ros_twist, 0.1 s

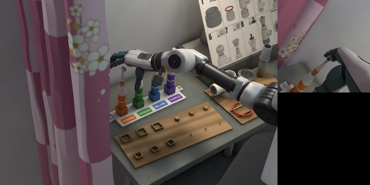R 636 -271 957, 47 6 -88, 87 12 47, 96, tips 15 -12 123, 21 106 124, 4 106 125, -12 107 122, -28 103 103. Base. Camera -25 711 1930, 39 -64 -66, -84 -55 4

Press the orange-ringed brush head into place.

twist: {linear: {x: 0.032, y: 0.067, z: -0.040}, angular: {x: 0.00, y: 0.00, z: 0.00}}
gripper: {position: 0.096}
thumb: {thumb_x: 0.000, thumb_y: 0.000, thumb_z: 0.000}
index: {index_x: 0.000, index_y: 0.000, index_z: 0.000}
middle: {middle_x: 0.000, middle_y: 0.000, middle_z: 0.000}
ring: {ring_x: 0.000, ring_y: 0.000, ring_z: 0.000}
little: {little_x: 0.000, little_y: 0.000, little_z: 0.000}
cmd_vel: {linear: {x: 0.000, y: 0.000}, angular: {z: 0.00}}
